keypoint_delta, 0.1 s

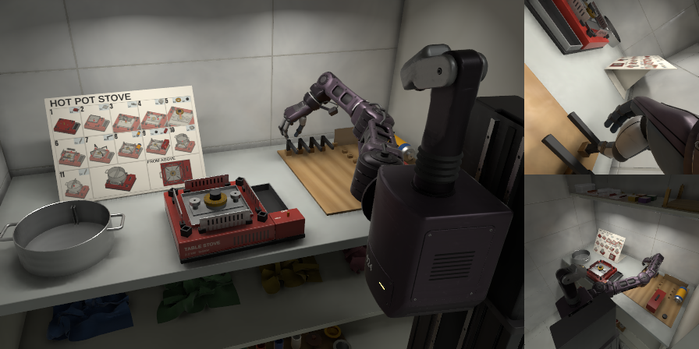R 99 549 1311, -13 96 24, -95 -5 -31, 21, tips 13 23 105, 20 56 105, 6 56 105, -8 34 56, -18 32 50. Base. Camera 643, 0 47 88, 100 -1 0

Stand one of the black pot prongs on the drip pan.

R500500499495499499503500502t500500500i500499500m500500500r500500500l500500500 B500500500
